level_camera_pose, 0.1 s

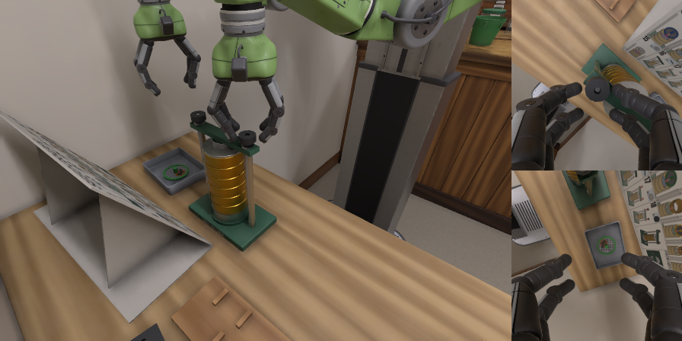R -188 203 589, 0 100 0, -88 0 -47, 60, tips 18 -38 147, 18 38 147, -18 38 147, -18 -38 147. L -19 224 412, 0 100 0, -100 0 7, 36, tips 18 26 146, 18 -26 147, -18 -25 147, -18 25 147. Camera 464, -2 60 80, 100 3 0
R453551397500600500412500453060t500500500i500500500m500500500r500500500 L495556353500600500400500507036t500500500i500500500m500500500r500500500

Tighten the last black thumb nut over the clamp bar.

R453551397500600500412500453061r500499500 L495556353500600500400500496035t500501500i500499500
